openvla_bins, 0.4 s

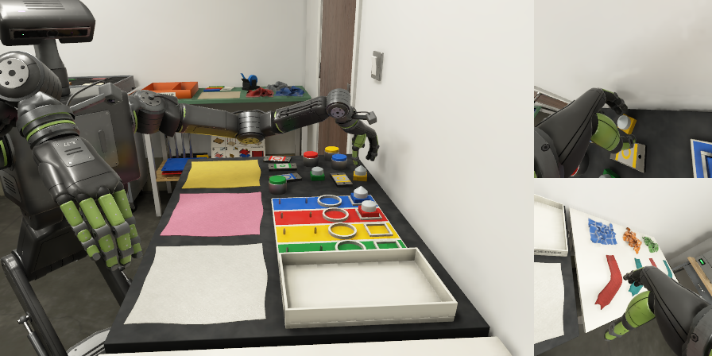R -215 79 509, 2 92 39, 77 23 -59, 96, tips 15 -12 123, 21 106 124, 4 106 125, -13 107 122, -28 104 102. L 303 -59 1185, 6 90 43, -79 30 -53, 49, tips 15 -15 124, 24 -79 125, 6 -79 125, -10 -40 66, -21 -39 60. Base. Camera 494, -2 -92 -38

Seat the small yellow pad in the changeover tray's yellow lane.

128 128 128 128 128 128 255 128 128 128 128 128 128 128 128 128 128 128 128 128 128 128 133 127 165 128 105 116 132 128 128 128 128 128 128 128 128 128 128 128 128 128 128 128 128 128 128
